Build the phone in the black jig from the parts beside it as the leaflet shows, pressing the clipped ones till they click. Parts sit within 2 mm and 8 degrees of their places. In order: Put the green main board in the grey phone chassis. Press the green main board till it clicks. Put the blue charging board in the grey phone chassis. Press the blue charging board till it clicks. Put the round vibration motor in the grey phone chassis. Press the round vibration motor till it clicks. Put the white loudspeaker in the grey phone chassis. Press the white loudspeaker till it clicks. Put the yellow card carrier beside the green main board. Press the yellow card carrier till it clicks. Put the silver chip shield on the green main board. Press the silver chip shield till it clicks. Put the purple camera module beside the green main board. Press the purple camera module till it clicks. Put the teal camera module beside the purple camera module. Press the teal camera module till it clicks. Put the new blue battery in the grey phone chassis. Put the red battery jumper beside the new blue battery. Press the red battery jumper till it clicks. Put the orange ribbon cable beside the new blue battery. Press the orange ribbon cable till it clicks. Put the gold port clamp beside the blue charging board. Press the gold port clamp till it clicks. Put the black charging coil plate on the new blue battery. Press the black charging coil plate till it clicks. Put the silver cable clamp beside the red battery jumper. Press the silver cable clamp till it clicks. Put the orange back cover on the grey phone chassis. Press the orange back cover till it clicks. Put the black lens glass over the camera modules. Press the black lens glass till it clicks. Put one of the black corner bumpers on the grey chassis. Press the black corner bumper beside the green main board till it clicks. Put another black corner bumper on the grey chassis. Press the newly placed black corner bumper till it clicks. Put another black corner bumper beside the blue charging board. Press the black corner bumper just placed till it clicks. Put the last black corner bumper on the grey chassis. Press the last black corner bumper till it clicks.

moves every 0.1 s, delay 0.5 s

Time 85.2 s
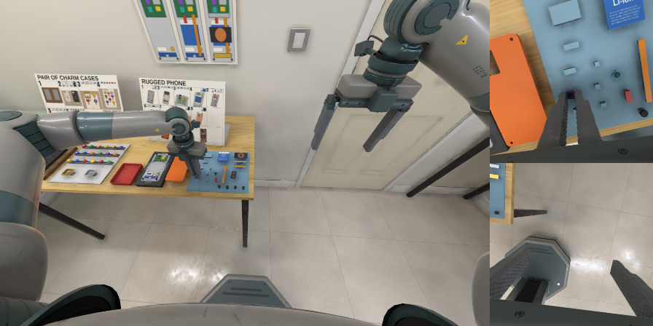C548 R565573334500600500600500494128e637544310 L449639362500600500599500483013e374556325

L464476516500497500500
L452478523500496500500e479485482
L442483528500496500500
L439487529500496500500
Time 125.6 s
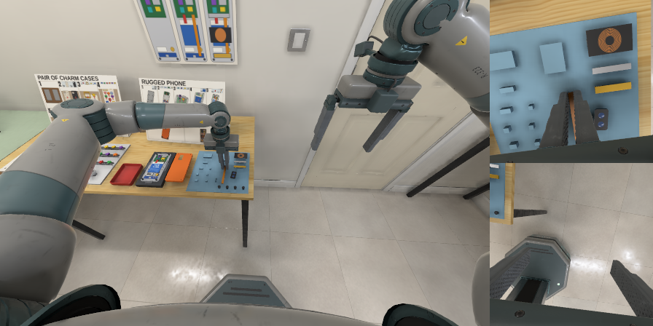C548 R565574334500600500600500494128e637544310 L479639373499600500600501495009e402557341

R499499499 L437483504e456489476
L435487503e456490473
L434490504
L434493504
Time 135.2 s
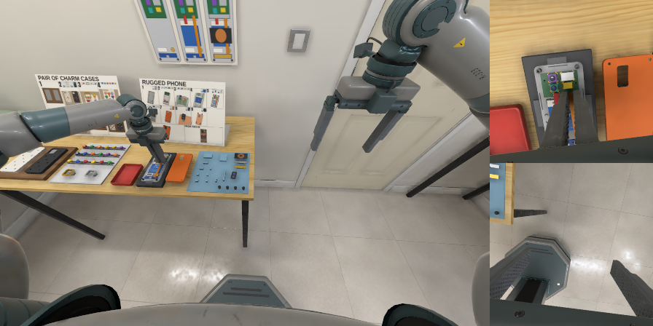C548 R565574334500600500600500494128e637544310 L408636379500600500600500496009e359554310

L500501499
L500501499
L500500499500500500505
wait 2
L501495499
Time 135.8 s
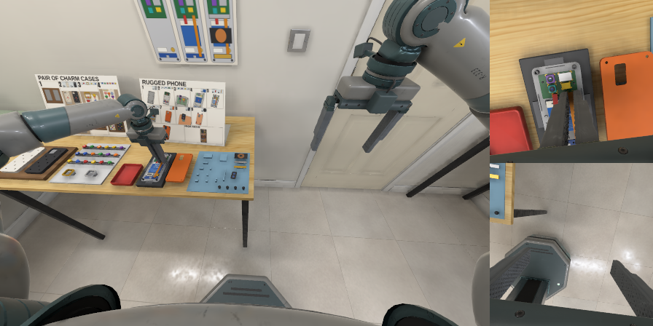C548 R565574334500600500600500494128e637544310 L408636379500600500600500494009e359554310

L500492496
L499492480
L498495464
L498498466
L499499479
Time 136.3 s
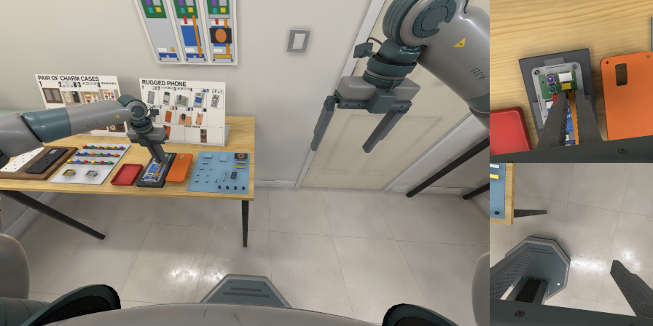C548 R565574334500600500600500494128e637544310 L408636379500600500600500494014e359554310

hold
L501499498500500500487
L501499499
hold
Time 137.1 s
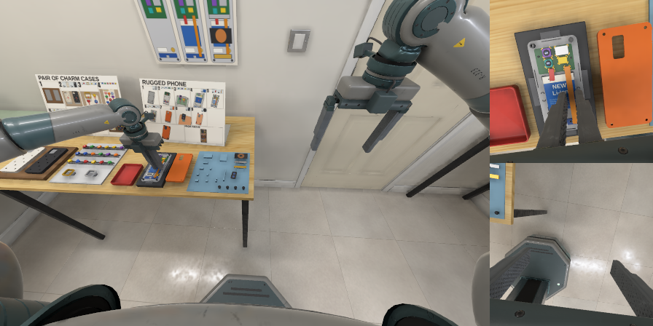C548 R565574334500600500600500494128e637544310 L407635369500600500600500494000e354553303

L500509499
L501510499
L501508499
L501506499
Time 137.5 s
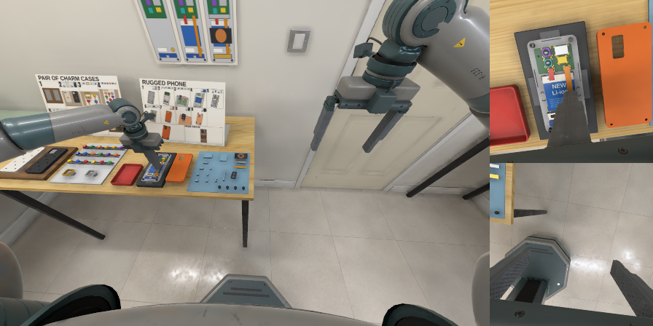C548 R565574334500600500600500494128e637544310 L407634369500600500600500494000e354553303

L501503499
L500500499
hold
hold
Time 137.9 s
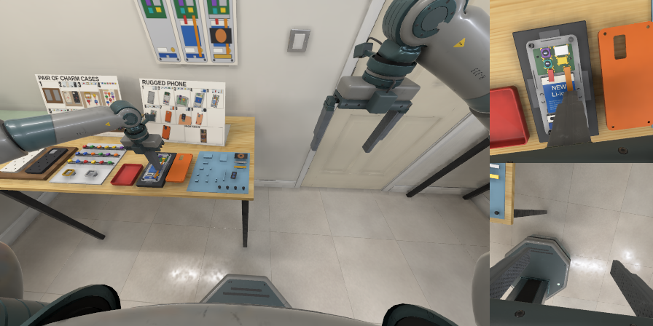C548 R565574334500600500600500494128e637545310 L407636369500600501600500494000e354554304

hold
L501503499
L501506499
L501507499
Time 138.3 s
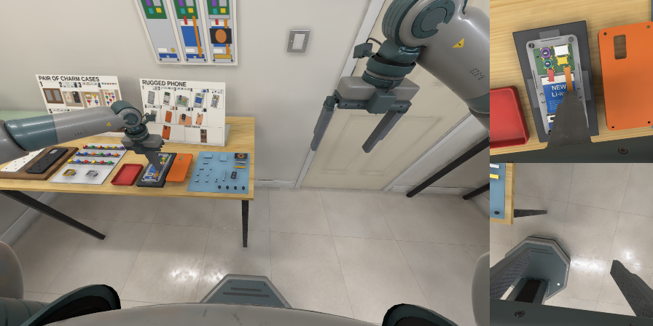C548 R565574334500600500600500494128e637545310 L407636369500600500600500494000e354554304

hold
hold
L501503499
L501500499
L501499499
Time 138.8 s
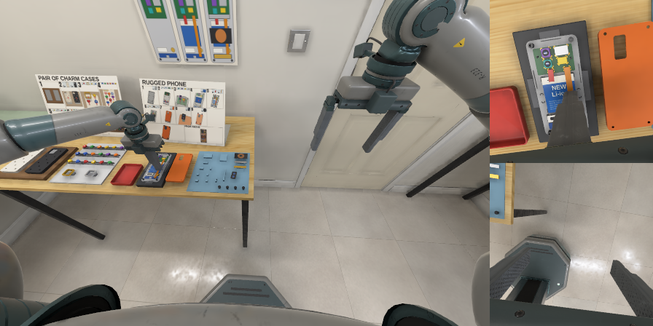C548 R565574334500600500600500494128e637545310 L407636369500600500600500494000e354554304

hold
hold
L501495499e501494502
L502490499e502493503
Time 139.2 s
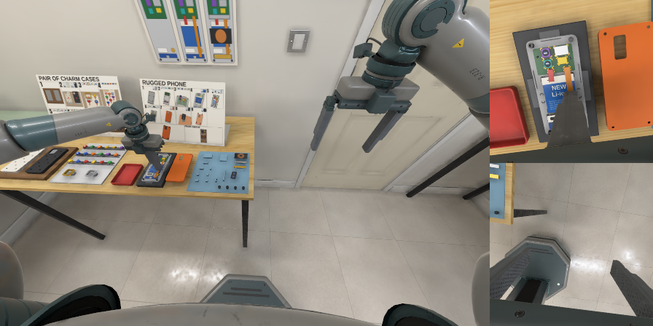C548 R565574334500600500600500494128e637545310 L407636369499600500600501494000e354554304

L511483500
L524479501500500500540
L542480502500500500540
L556483504500500500540
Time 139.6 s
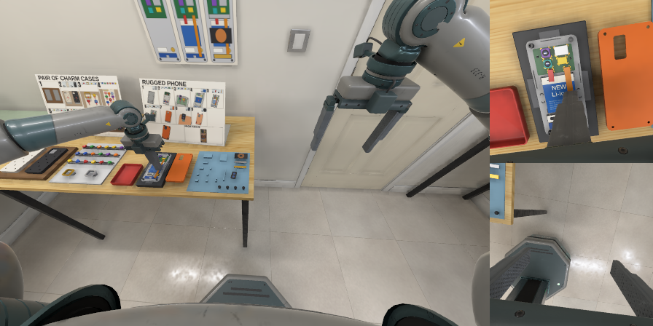C548 R565574334500600500600500494128e637544310 L407636369500600500600500494000e354554304

L565488504500500500522
L569492504e539497542
L570495504e543497542
L570497504
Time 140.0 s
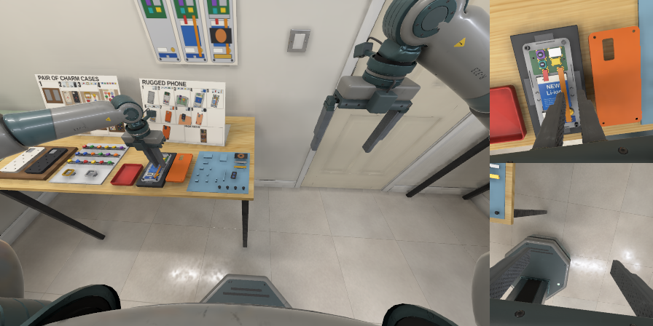C548 R565574334500600500600500494128e637544310 L414630369500600500600500494040e357551307

L570499504
L570500504
L570502505
L570504504
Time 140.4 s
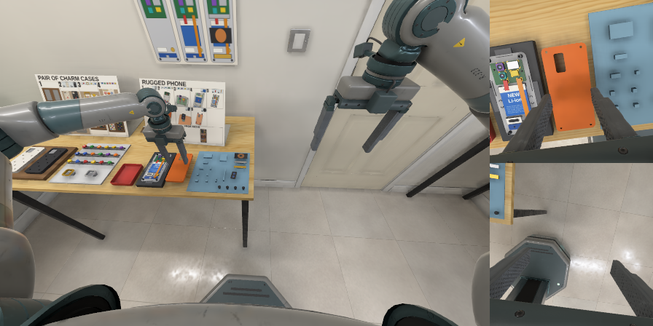C548 R565574334500600500600500494128e637544310 L436627371499600500600501494062e369550320

L569507504e558504530
L568509504
L565512504
L561515504
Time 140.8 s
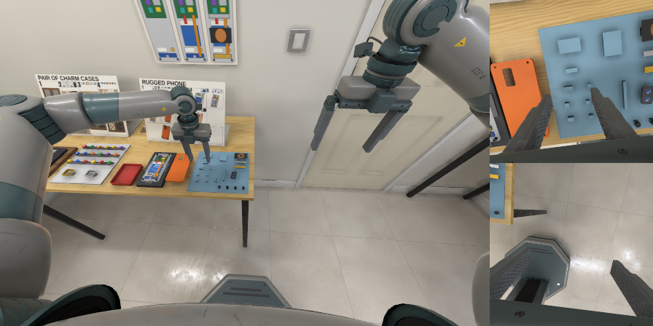C548 R565574334500600500600500494128e637544310 L459627373499600500600501494062e385550333

L547518503
L531518502
L515513500
hold
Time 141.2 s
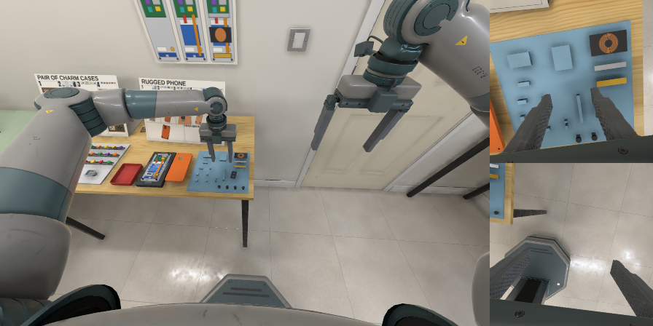C548 R565573334500600500600500494128e637544310 L482630374499600500600501494062e405551342

L501502499
hold
hold
hold
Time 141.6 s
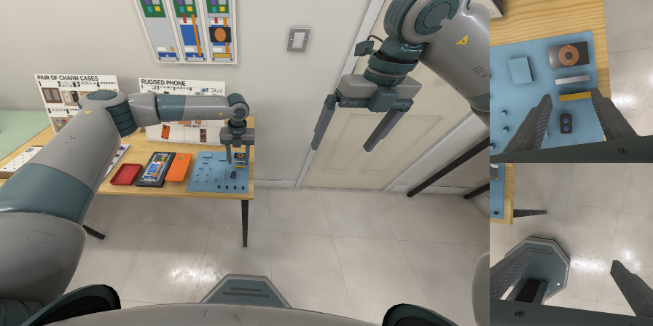C548 R565573334500600500600500494128e636544310 L495636375499600500600501494062e417556345

L499499499
hold
L497499499
hold
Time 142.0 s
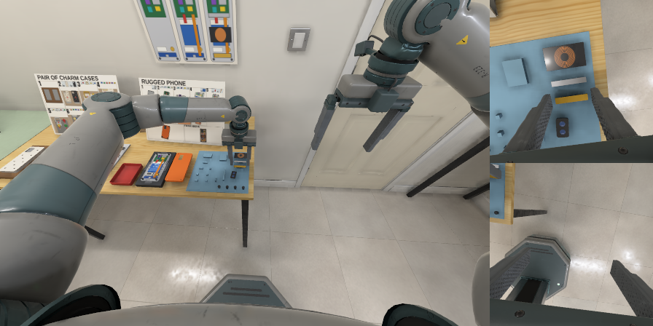C548 R565573334500600500600500494128e637544310 L496636375500600500600500494062e417556345

hold
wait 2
L499504499
L499508500
L500509500
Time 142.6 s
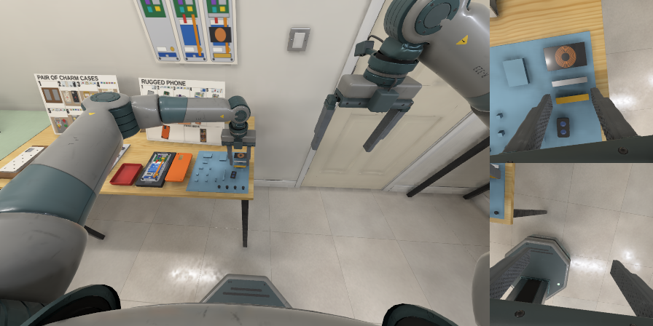C548 R565573334500600500600500494128e637544310 L495636375500600500600500494062e417556345

L500506500
L500503499
hold
hold
hold
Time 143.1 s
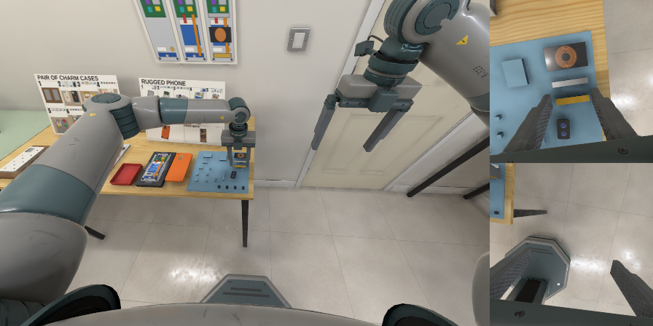C548 R565573334500600500600500494128e637544310 L495639375500600500600500494062e417557345

L499499499500500500497
L499499499500500500496
L499499499500500500497
hold
L499499500500500499497
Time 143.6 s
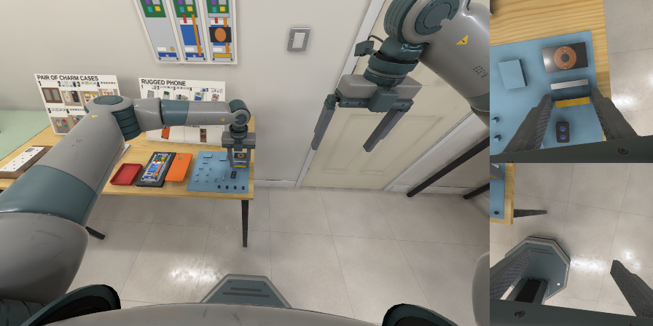C548 R565573334500600500600500494128e637544310 L495640375500600500600500494062e417558345

hold
hold
L499499499500500500500
L499496499
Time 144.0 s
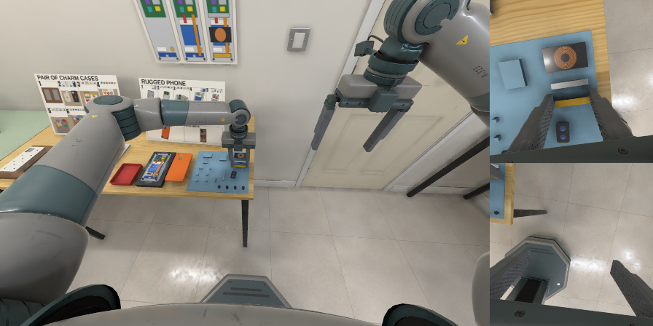C548 R565573334500600500600500494128e637544310 L495640375500600500600500494056e417558345

L500492499
L495486498
L485481496
L470479493
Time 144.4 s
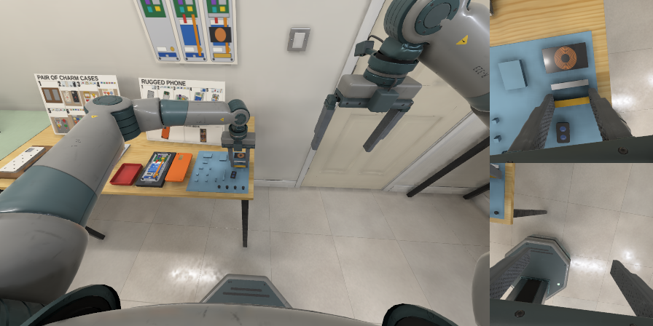C548 R565573334500600500600500494128e637544310 L495640376500600500600500494055e417558345

L455479491
L444481489
L437484488
L435488487
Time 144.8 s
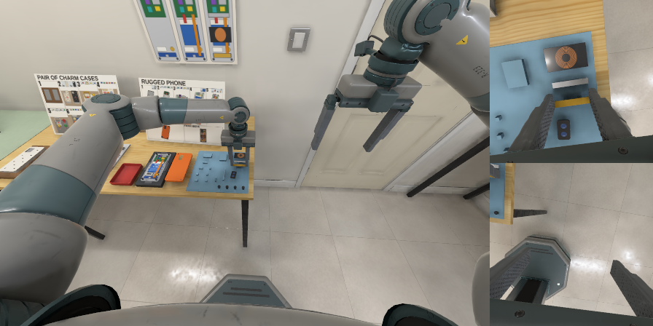C548 R565573334500600500600500494128e636544310 L494636375500600500600500494055e415556345

L435490487e445491472
L435492487
L435493487
L434495487
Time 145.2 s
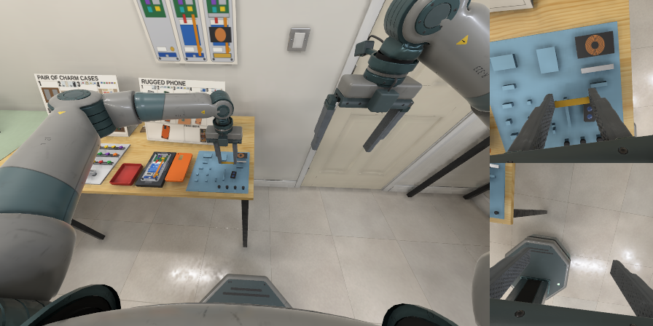C548 R565573334500600500600500494128e637544310 L477630372500600500600500494055e399552340

L434496487
L434497487
L435498487
L435500487e462499459
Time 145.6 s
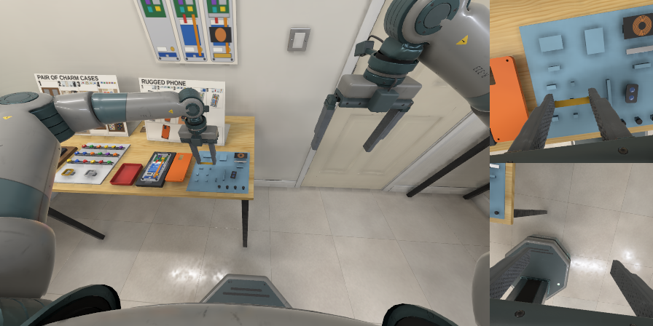C548 R565573334500600500600500494128e637544310 L456627368501600501600499494055e380550329

L435502487e465499458
L437505487e469499460
L440509488
L450512490
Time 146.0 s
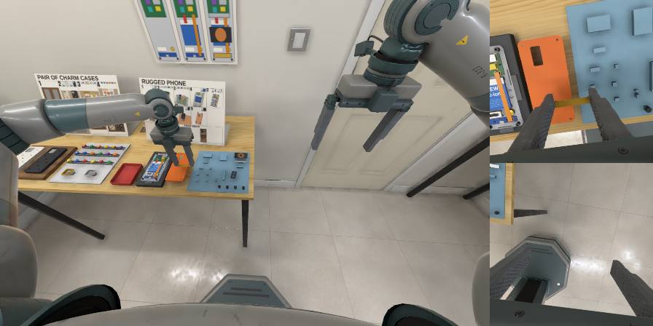C548 R565573334500600500600500494128e637544310 L433626365501600500600499494055e364550316

L463515492
L478513495
L490508497
hold
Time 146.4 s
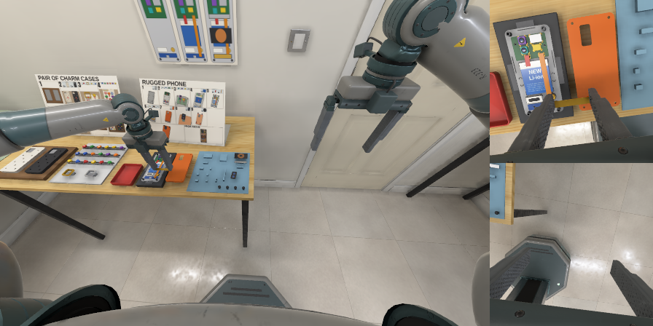C548 R565574334500600500600500494128e637544310 L412629361501600500600499494055e352550301

hold
hold
hold
hold
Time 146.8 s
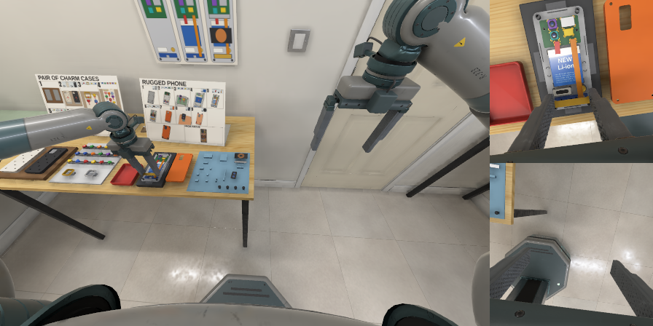C548 R565574334500600500600500494128e637544310 L402633359501600500600499494055e348552295

L501499499
L502499499
hold
L502499499
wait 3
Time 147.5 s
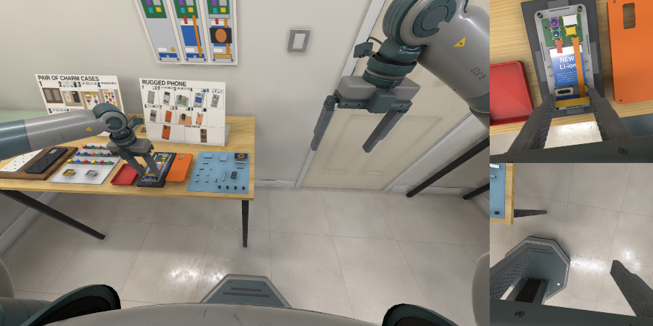C548 R565574334500600500600500494128e637544310 L402633359500600500600500494055e348552294

L501502499500500500490
L501505499500501500490
L500507498500501500490
L500506499
L500504499
L501501499500500500515
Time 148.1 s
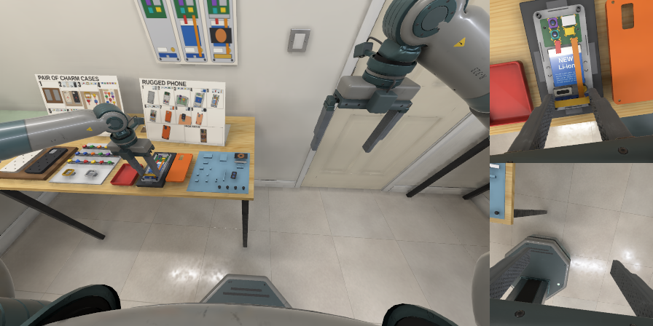C548 R565574334500600500600500494128e637544310 L403633359500600500600500494055e348552295

L501499499500500500505
hold
hold
hold
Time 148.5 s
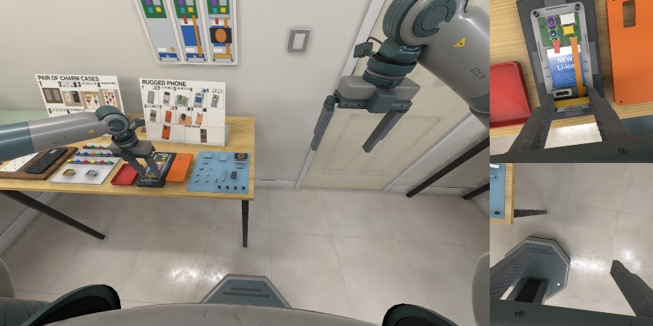C548 R565574334500600500600500494128e637544310 L403636359500600500600500493054e348553295

L500495499
L500491499
L500491496
L500494493
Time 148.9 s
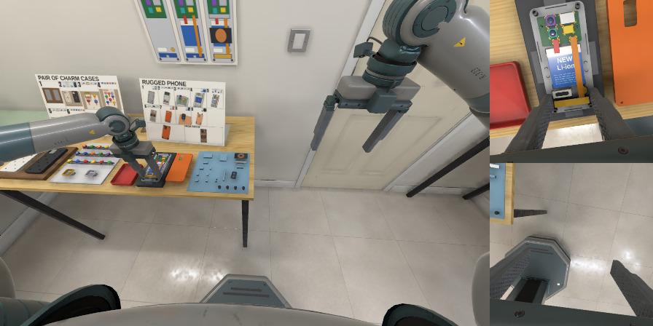C548 R565574334500600500600500494128e637544310 L403636359500600500600500493059e348553295

L500498493
hold
hold
L501499499500500501461
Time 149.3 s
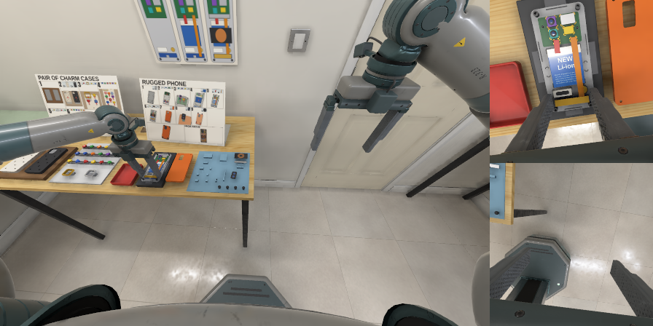C548 R565574334500600500600500494128e637544310 L403634359500600500600500493059e348552295

hold
hold
hold
L500499499
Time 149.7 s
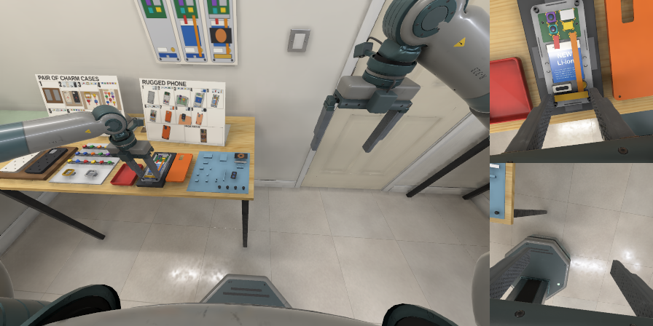C548 R565574334500600500600500494128e637544310 L403634357500600500600500493059e348552294

L500501499
L500504499
L500507499
L501509499
hold
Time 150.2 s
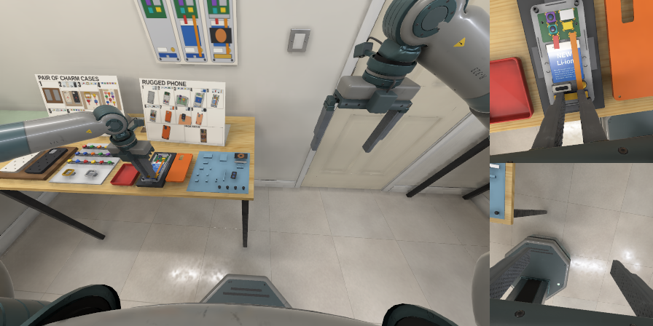C548 R565574334500600500600500494128e637544310 L403634357500600500600500493020e348552294

hold
L500502499
L500500499
hold
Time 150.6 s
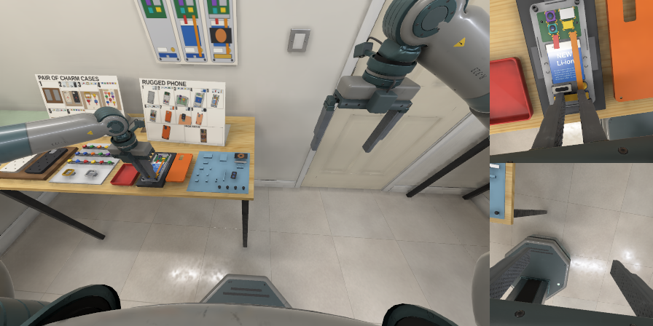C548 R565574334500600500600500494128e637544310 L402636357500600500600500493020e348553294

hold
hold
L501495499
L502491500
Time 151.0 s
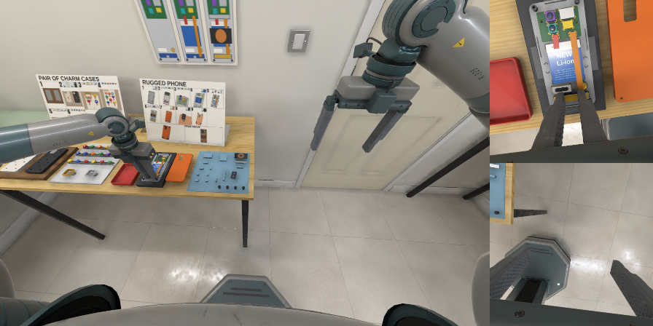C548 R565574334500600500600500494128e637545310 L402636357499600500600501493020e348553294

L511484503
L523480507501499500540
L540480513501500500540e519491532
L553484518500500500538
L561488521
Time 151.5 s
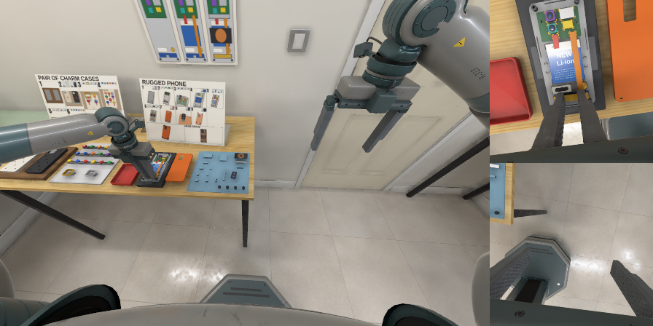C548 R565574334500600500600500494128e637544310 L403635357500600500600500493020e348553294

L565491523
L566494523
L566496522
L566498522e550500546
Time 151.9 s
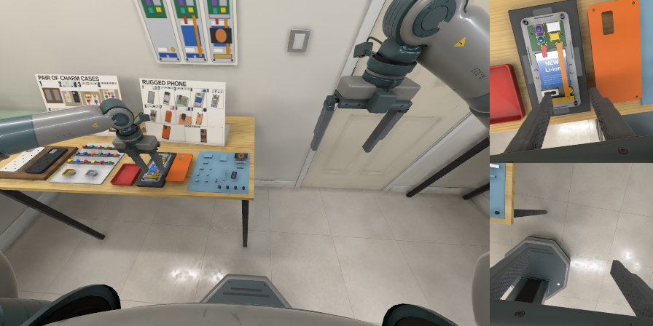C548 R565574334500600500600500494128e637544310 L413629361500600500600500494070e353550302

L566499522e553500543
L566501523e556501541
L565502523501499499500e556502537
L565504523
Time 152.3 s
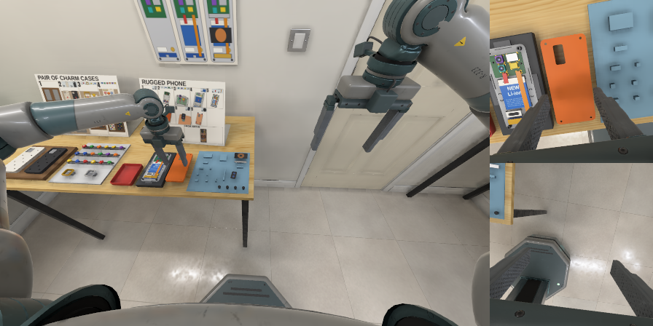C548 R565574334500600500600500494128e637544310 L435627369499600500600501494070e367550319

L565504522
L565506522
L564508522
L562512521
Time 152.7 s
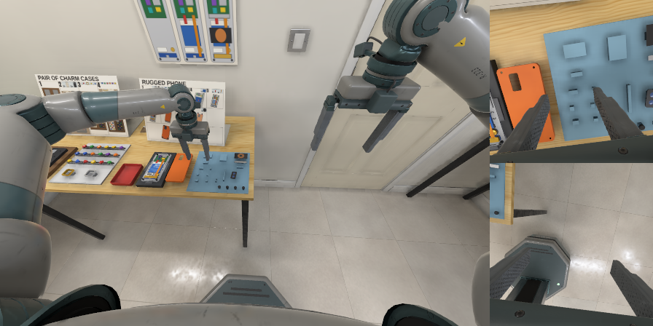C548 R565574334500600500600500494128e637544310 L457627377499600499600501494070e385550333

L557515520
L544518515
L529518510
L514512505
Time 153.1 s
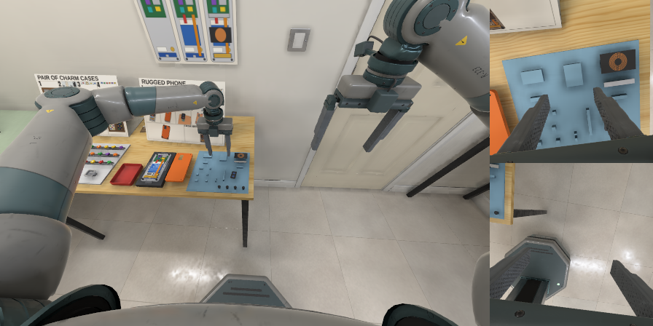C548 R565574334500600500600500494128e637544310 L479629384500600499600500495070e406552342

hold
hold
hold
L499500499500500500500
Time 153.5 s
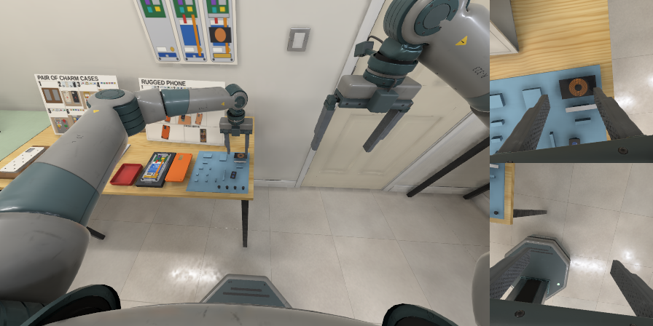C548 R565574334500600500600500494128e636544310 L495635390500600499600500495070e423556347

hold
hold
L499504499
L499508500
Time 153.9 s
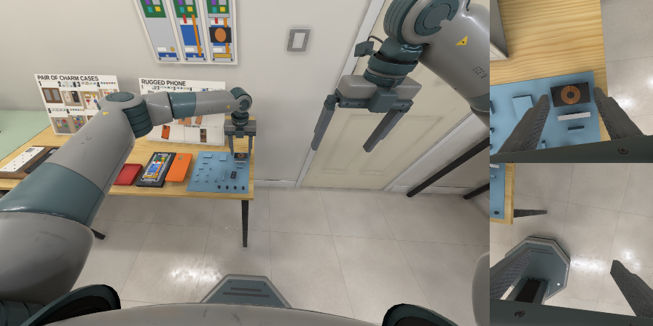C548 R565574334500600500600500494128e637544310 L497636391500600500600500495070e425557347

L499510500
L499507500
hold
hold
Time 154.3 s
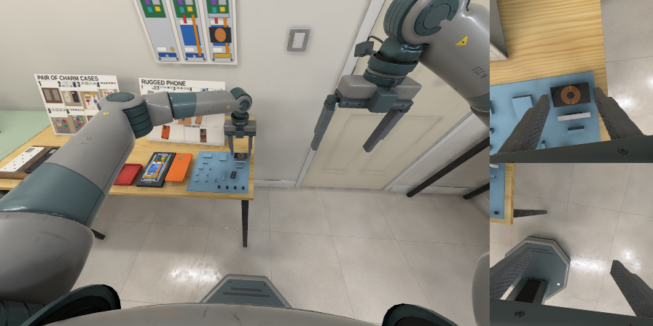C548 R565574334500600500600500494128e637544310 L497637391500600500600500495070e425557347

hold
L499499499500500500497
hold
L499499499500500500497
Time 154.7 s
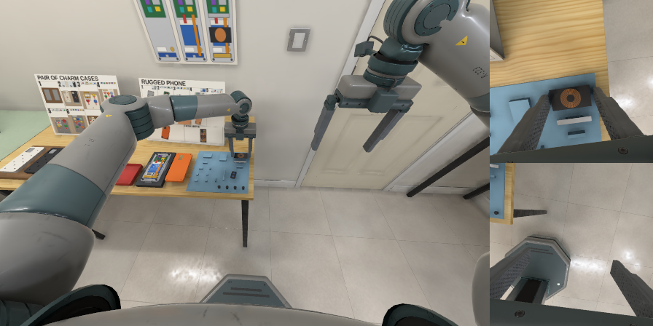C548 R565574334500600500600500494128e637544310 L497640391500600500600500495070e425559347

hold
L499499499500500500497
hold
hold
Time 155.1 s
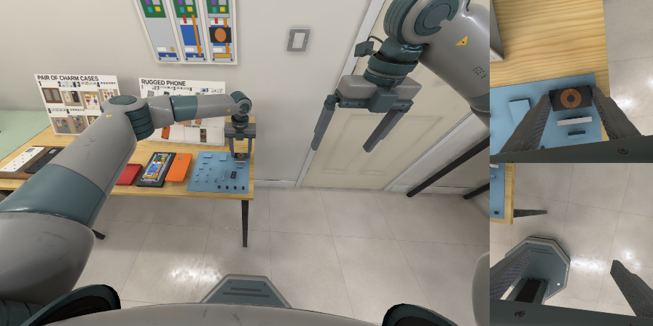C548 R565574334500600500600500494128e637544310 L497640391500600500600500495067e425559347

hold
L499496499
L499492499
L494486498
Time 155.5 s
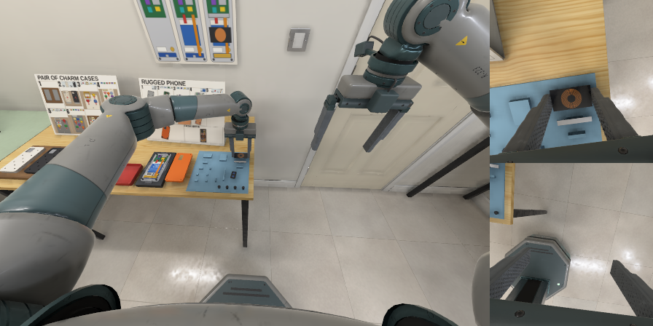C548 R565574334500600500600500494128e637544310 L497640391500600500600500495063e425559347

L485481496
L470478492
L455479488
L443481486
L437484485
L436488484
